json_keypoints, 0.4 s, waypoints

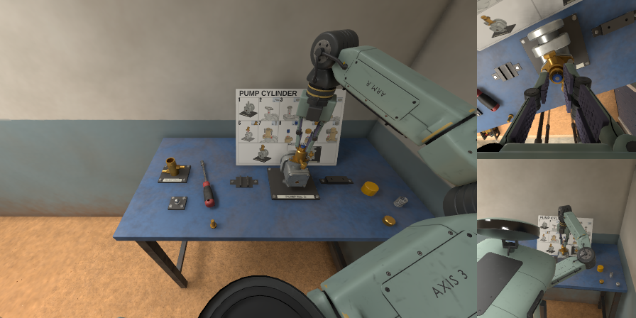R 704 -41 199, 0 0 -100, -10 -99 0, 21. Base. Camera 235 24 532, 70 21 -69, 29 -96 0
{"arm": {"points": [703.5, -40.9, 318.5, 705.6, -20.6, 198.5, 701.4, -61.5, 198.6]}, "base": [0.0, 0.0, 0.000]}

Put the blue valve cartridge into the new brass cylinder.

{"arm": {"points": [687.1, -59.7, 336.9, 696.6, -42.3, 216.7, 696.0, -83.9, 217.8]}}
